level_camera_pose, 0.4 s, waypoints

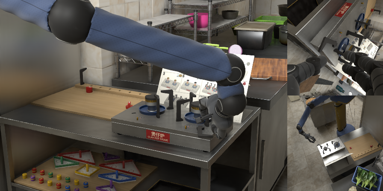R 215 510 1384, -8 50 86, -32 -83 46, 32, tips 0 -28 177, 15 27 178, -15 26 178. Base. Camera 1450, -1 29 96, 100 2 0
R554628596492550586468417546032t500500500i500500500m500500500 B500500500

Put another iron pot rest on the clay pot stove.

R550641591506518598498402518032i500499500
